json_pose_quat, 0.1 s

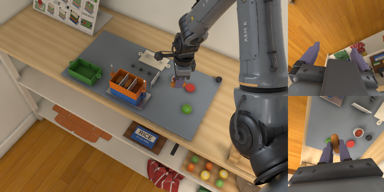R 18 -634 998, 0 0 -100, -27 -96 0, 22. L 385 -75 891, 0 0 -100, 0 -100 0, 94. Base. Camera 360 -93 1794, -20 -53 -82, -95 32 2
{"right": {"position": [0.018, -0.634, 0.998], "rotation": [0.002, 0.991, -0.137, -0.001], "gripper": 0.022}, "left": {"position": [0.385, -0.075, 0.891], "rotation": [0.000, -1.000, 0.000, 0.000], "gripper": 0.094}, "base": [0.000, 0.000, 0.000]}

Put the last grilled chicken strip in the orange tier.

{"right": {"position": [0.062, -0.653, 1.023], "rotation": [0.002, 1.000, 0.009, -0.001], "gripper": 0.018}, "left": {"position": [0.385, -0.075, 0.892]}}
